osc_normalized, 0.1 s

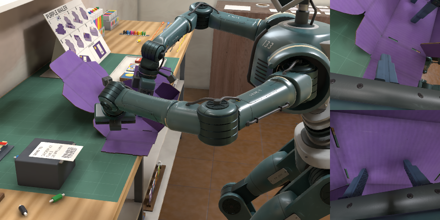R 518 -24 16, 20 7 -98, -32 95 0, 78. L 541 195 53, 16 -66 -73, -97 -25 1, 0. Base. Camera 233 1296 615, 13 -90 -41, -99 -16 3

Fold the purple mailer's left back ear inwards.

[0.000, 0.000, 0.000, 0.000, 0.000, 0.000, -0.42, 0.144, 0.017, -0.052, 0.042, 0.014, 0.024, 1.00, 0.000, 0.000, 0.000]
